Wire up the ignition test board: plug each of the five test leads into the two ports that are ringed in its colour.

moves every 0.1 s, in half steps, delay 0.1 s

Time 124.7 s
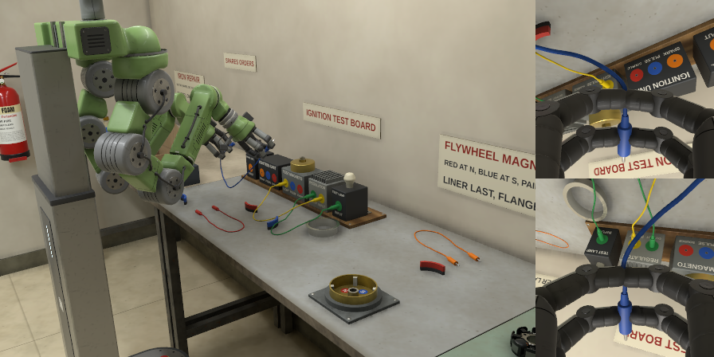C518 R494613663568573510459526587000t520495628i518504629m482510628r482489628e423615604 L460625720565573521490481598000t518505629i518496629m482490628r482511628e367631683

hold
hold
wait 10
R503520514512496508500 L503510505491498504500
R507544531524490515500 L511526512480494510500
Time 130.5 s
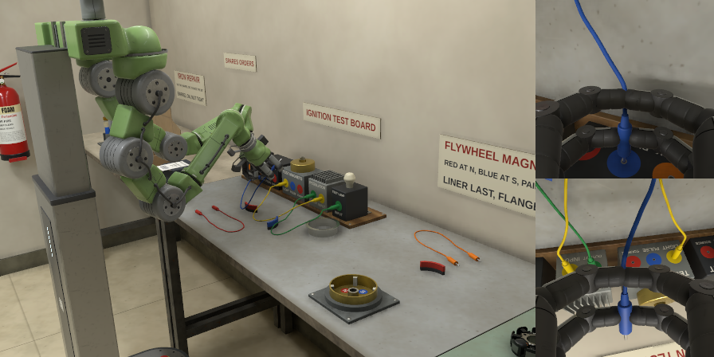C518 R498632678546576546444484581000t520495628i518504629m482510628r482489628e423625602 L483658740519593468452537579000t518505629i518496630m482490628r482511628e410615715

L512498508
L514498507
L512498508
L514496509t500477479
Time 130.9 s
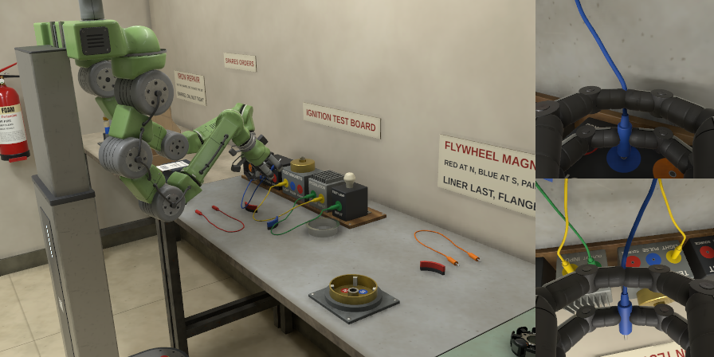C518 R497632678546576546444484581000t520495628i518504629m482510628r482489628e423625602 L484659740519593468452538579000t518505629i518496630m482490628r482511628e411614715

L517496511
L519498514
L524496515
L502500502500500500500
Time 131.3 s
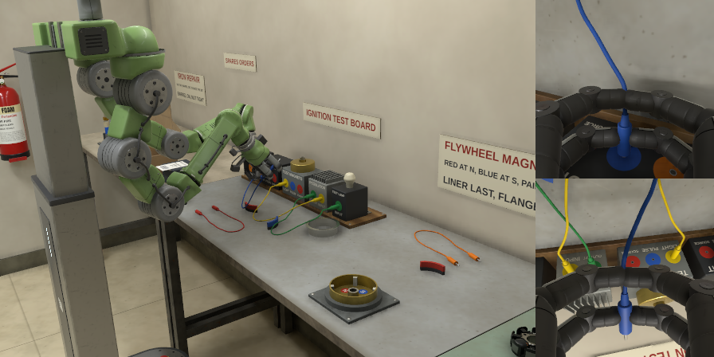C518 R497632677546575546444484581000t520495628i518504629m482510628r482489628e423625602 L485659741520593468451538579000t518504629i518496630m482490628r482511628e412614716

hold
Lm500535468r500465468
Lr500465469
hold
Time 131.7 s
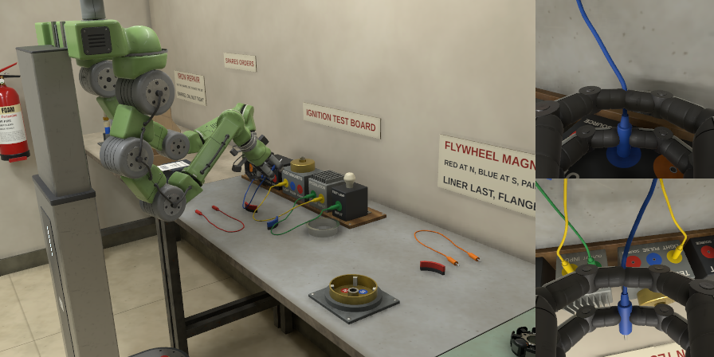C518 R498632678546576546444484581000t520495628i518504629m482510628r482489628e423625602 L485659741520592468451538579000t518504629i518496629m482490628r482510628e412614716

hold
hold
hold
L500498500502502500500
L502498502
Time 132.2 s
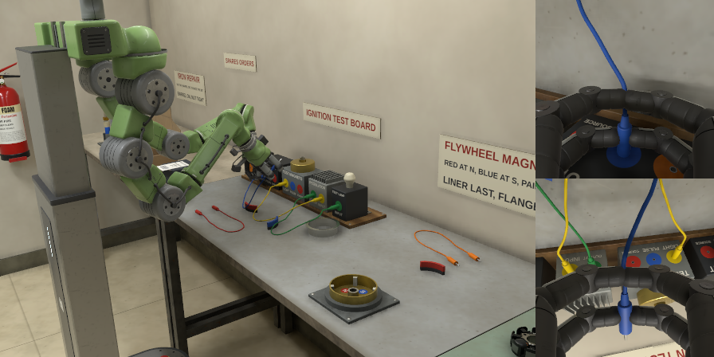C518 R498632678546576546444484581000t520495628i518504629m482510628r482489628e423625602 L485659741520593468451538579000t518505629i518496629m482490628r482510628e412614716

L507498503
L509498504
L512498508
L514498509
